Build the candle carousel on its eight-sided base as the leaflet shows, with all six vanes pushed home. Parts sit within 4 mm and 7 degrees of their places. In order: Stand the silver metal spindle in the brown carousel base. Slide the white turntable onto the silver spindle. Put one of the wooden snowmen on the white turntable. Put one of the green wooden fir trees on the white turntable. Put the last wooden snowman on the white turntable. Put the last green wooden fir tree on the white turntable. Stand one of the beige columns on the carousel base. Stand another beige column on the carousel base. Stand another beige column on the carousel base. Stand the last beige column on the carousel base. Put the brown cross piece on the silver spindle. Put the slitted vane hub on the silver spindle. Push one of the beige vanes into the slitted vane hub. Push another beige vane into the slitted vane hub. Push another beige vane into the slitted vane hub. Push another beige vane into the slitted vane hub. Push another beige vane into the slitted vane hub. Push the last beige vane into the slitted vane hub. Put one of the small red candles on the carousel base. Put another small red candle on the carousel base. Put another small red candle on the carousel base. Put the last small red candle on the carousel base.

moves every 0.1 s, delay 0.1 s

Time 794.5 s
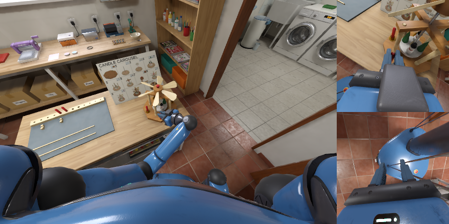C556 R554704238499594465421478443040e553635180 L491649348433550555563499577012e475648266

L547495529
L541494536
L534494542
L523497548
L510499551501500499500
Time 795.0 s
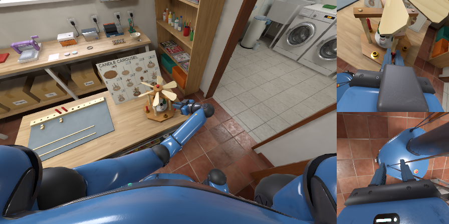C556 R554704238499594465421478443040e552635180 L511647368433550555564500577012e492632283

L494503548
L482507541500500499500
L480507528
L484505516501500500500
L491503508501500500500
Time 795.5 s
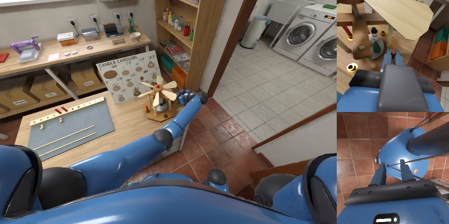C556 R554704238499594465421478443040e553635180 L505649386433550555563499578012e492624293

L496501503
L499500501
L499500501
hold
hold
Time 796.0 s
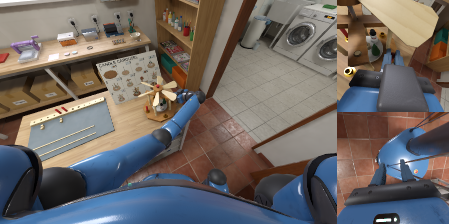C556 R554704238498594465421478443040e553635180 L503650387433550555563498578012e491624294

hold
L500503500500499500500
L499506500
L499505500
L500504500
L500504500
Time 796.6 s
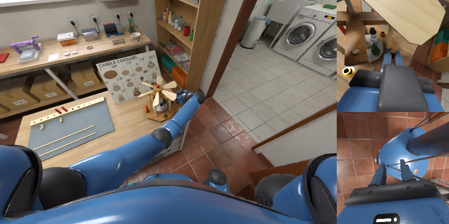C556 R554704238498594465421478443040e552635180 L503652387433550555562498578012e491624294

L500505500
L500508500
L500509500
L500506500
L500503500
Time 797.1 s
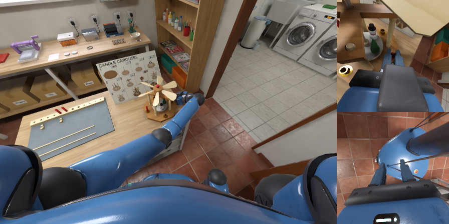C556 R554704238498594465421478443040e552635180 L503656388433550555562498578012e491624294

hold
hold
L500501500500499500514
hold
hold
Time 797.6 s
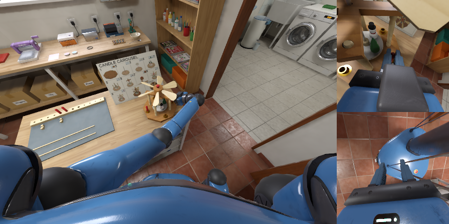C556 R554704238498594465421478443040e553635180 L503656388432550554562498579020e492623295

hold
hold
hold
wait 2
L507494494
L515488488
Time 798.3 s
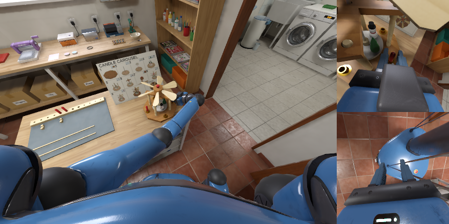C556 R554704238498594465421478443040e553635180 L503656387432550554562498579026e492623294

L520481484
L521474483
L520464484
L516456487
L507451492
